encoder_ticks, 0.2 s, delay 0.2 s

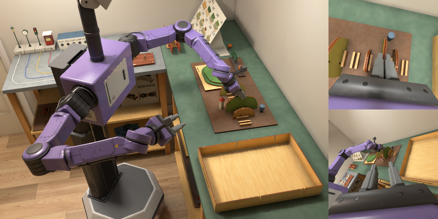R joints 129 81 64 109 141 59 -51, 505 -215 1215, 32 90 -30, 81 -42 -40, 30. L joints 95 49 77 92 32 85 57, 649 302 965, 50 29 -82, 50 -87 0, 7. Torso joints 768. Base. Camera 832 -1014 2053, -32 67 -67, 92 38 -6
3515,2972,2773,3292,3651,2719,1463,30,3124,2601,2919,3095,2417,3018,2695,7,768,0,0,2048

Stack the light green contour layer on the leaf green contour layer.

3515,2971,2773,3293,3650,2718,1464,30,3265,2625,2890,3146,2405,3105,2547,0,768,0,0,2048
